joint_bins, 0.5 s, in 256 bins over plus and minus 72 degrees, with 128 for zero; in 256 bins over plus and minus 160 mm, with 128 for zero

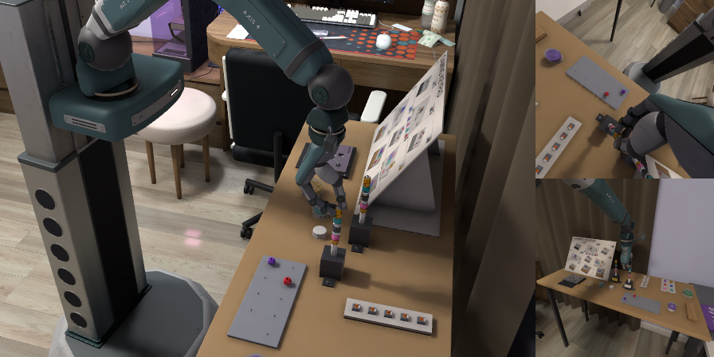R joints 11 41 83 56 168, 648 -122 169, 60 1 -80, -80 -1 -60, 6, tips 12 35 124, 24 54 124, 6 58 124. Torso joints 708. Camera 866 -936 828, -33 74 -58, 91 41 1

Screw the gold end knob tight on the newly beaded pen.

128 128 129 128 128 38 125 112 132 129 135 130 128 137 130 128
